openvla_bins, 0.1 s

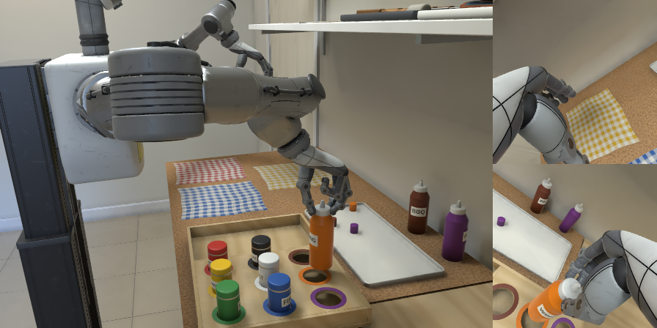R 157 89 872, 5 95 32, 98 -10 16, 25, tips 15 28 134, 26 69 135, 7 69 135, -12 46 60. L 19 -270 1424, 4 95 31, -97 12 -23, 104, tips 9 10 133, 25 -112 135, 7 -113 135, -11 -113 131. Base. Camera 568, -4 -95 -32

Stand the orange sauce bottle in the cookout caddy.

125 131 128 128 128 128 25 128 128 128 128 128 128 128 128 128 128 128 128 128 128 128 128 128 128 255 128 128 128 128 128 128 128 128 128 128 128 128 128 128 128
